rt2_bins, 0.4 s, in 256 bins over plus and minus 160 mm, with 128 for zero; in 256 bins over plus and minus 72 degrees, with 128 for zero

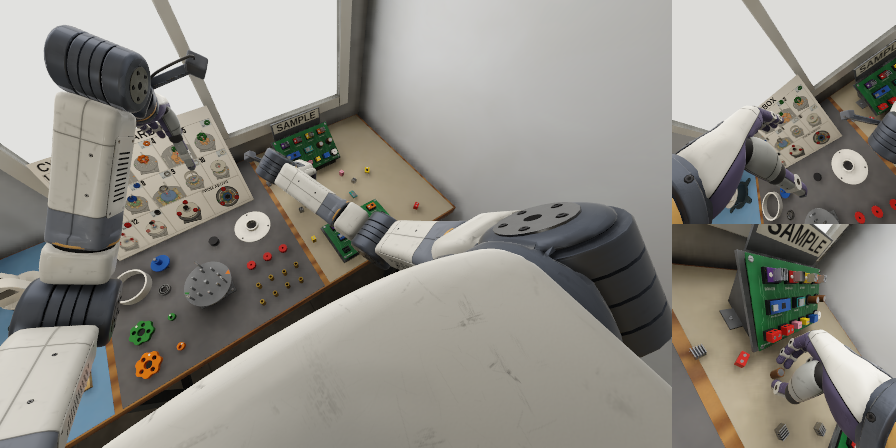R 633 -226 30, 0 0 -100, 50 -87 0, 26, tips 15 27 125, 24 67 125, 7 67 125, -10 41 66, -22 39 60. L 609 17 335, 0 0 -100, -100 0 0, 96, tips 15 12 123, 21 -106 124, 4 -106 125, -13 -107 122, -28 -104 102. Base. Camera 108 -36 689, 44 -27 -86, -53 -85 0

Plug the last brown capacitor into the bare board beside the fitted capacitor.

0 128 128 126 128 128 128 217 128 132 128 128 125 128 128 124 128 128 128 128 128 128 128 128 128 128 128 128 128 0 128 128 128 128 128 128 128 128 128 128 128 128 128 128 128 128 128 128
